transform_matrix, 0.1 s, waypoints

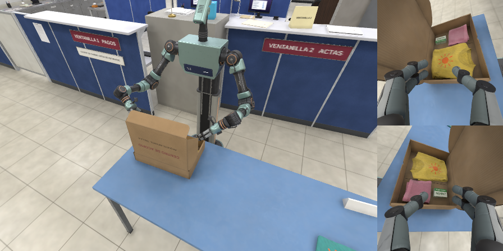R 578 -226 259, 20 76 -62, 92 8 39, 47, tips 0 -32 146, 12 31 147, -12 32 146. L 545 218 259, 31 -72 -62, -92 -7 -39, 47, tips 0 33 146, 12 -31 147, -12 -31 147. Base. Camera 1334 559 1122, -65 -35 -67, -46 89 -2
right matrix: -0.344 0.918 0.196 0.578 0.641 0.077 0.763 -0.226 0.686 0.388 -0.615 0.259; gripper: 0.047; thumb: 0.000 -0.032 0.146; index: 0.012 0.031 0.147; middle: -0.012 0.032 0.146
left matrix: -0.238 -0.920 0.311 0.545 -0.689 -0.066 -0.721 0.218 0.684 -0.386 -0.619 0.259; gripper: 0.047; thumb: 0.000 0.033 0.146; index: 0.012 -0.031 0.147; middle: -0.012 -0.031 0.147
base: 0.000 0.000 0.000

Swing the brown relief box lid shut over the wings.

right matrix: -0.488 0.840 0.237 0.615 0.615 0.139 0.776 -0.277 0.619 0.525 -0.585 0.267; gripper: 0.064; thumb: 0.000 -0.041 0.146; index: 0.012 0.040 0.147; middle: -0.012 0.040 0.146
left matrix: -0.383 -0.852 0.357 0.575 -0.688 0.005 -0.726 0.275 0.617 -0.523 -0.588 0.267; gripper: 0.064; thumb: 0.000 0.041 0.146; index: 0.012 -0.040 0.147; middle: -0.012 -0.040 0.147
base: 0.000 0.000 -0.001
